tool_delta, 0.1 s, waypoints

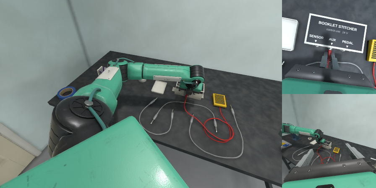R 401 262 152, -8 18 98, 96 -26 13, 110. L 284 542 559, 12 93 34, 94 1 -35, 11. Camera 595, 0 70 72, 100 0 0

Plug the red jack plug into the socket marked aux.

R500500502 L499500501500503501489
